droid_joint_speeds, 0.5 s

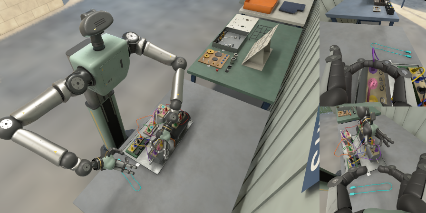R joints 38 99 -65 116 -19 39 141, 432 -321 251, 30 81 -50, 94 -34 2, 22, tips 0 -21 129, 23 103 129, 0 19 131, -23 101 131. L joints 72 21 -106 86 -10 13 153, 516 -173 145, 1 -88 -47, -100 0 -2, 0, tips 0 8 127, 23 -84 143, 0 -3 128, -23 -78 145. Torso joints 820. Base. Camera 905 -640 1247, -38 54 -75, 84 55 -4

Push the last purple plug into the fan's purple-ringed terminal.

[0.00, 0.01, -0.01, 0.01, 0.01, 0.00, 0.00, 0.83, 0.000, 0.000, 0.000, 0.000, 0.000, 0.000, 0.000, 0.000, 0.000, 0.000, 0.000, 0.000, 0.00, 0.01, 0.00, 0.01, 0.00, -0.01, 0.00, 0.80, 0.000, 0.061, 0.029, 0.000, -0.024, -0.020, 0.000, -0.085, 0.048, 0.000, -0.043, -0.028, 0.002, 0.000, 0.000, 0.000]
